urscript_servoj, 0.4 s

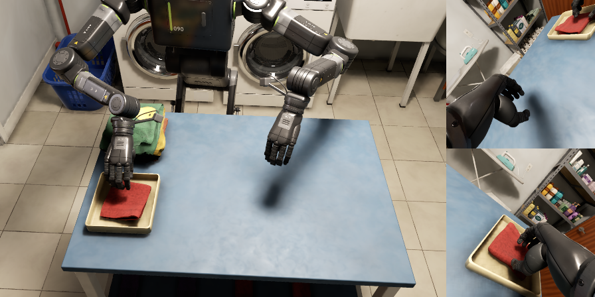R joints 65 30 -72 92 22 -63 62, 617 -97 65, 27 3 -96, 96 9 27, 37, tips 15 21 124, 21 73 126, 4 73 125, -13 73 121, -28 75 109. L joints 61 62 -47 100 72 -69 10, 528 328 154, 0 0 -100, -94 35 0, 35, tips 15 -22 124, 21 -72 125, 4 -72 125, -13 -73 121, -27 -75 109. Torso joints 287. Base. Camera 1354 269 1034, -68 -8 -73, -13 99 2
servoj([1.1304, 0.5257, -1.2559, 1.6012, 0.3834, -1.0988, 1.0761]) # right
rq_move(155) # right
set_thumb([0.015, 0.021, 0.124]) # right
set_index([0.021, 0.073, 0.126]) # right
set_middle([0.004, 0.073, 0.125]) # right
set_ring([-0.013, 0.073, 0.121]) # right
set_little([-0.028, 0.075, 0.109]) # right
servoj([1.0584, 1.0870, -0.8159, 1.7368, 1.2503, -1.2110, 0.1720]) # left
rq_move(162) # left
set_thumb([0.015, -0.022, 0.124]) # left
set_index([0.021, -0.072, 0.125]) # left
set_middle([0.004, -0.072, 0.125]) # left
set_ring([-0.013, -0.073, 0.121]) # left
set_little([-0.027, -0.075, 0.109]) # left
set_torso([0.287])
set_base([0.000, 0.000, 0.0000])

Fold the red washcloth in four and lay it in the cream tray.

servoj([1.2207, 0.5129, -1.2221, 1.5929, 0.5683, -1.1926, 0.9607]) # right
set_thumb([0.015, 0.021, 0.125]) # right
set_middle([0.004, 0.074, 0.125]) # right
set_ring([-0.013, 0.073, 0.122]) # right
set_thumb([0.015, -0.023, 0.124]) # left
set_base([0.000, 0.000, -0.0002])
